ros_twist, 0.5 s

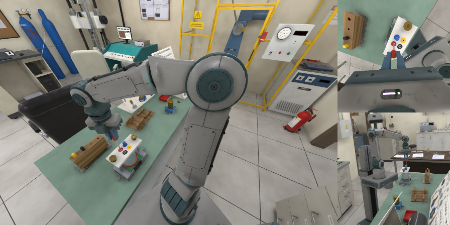R 375 123 1123, 0 -1 -100, -58 -82 0, 14. Base. Camera -8 101 1528, 61 -44 -66, -59 -81 0

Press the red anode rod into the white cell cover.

twist: {linear: {x: -0.002, y: 0.000, z: -0.016}, angular: {x: 0.00, y: 0.00, z: 0.00}}
gripper: {position: 0.000}
cmd_vel: {linear: {x: 0.000, y: 0.000}, angular: {z: 0.000}}
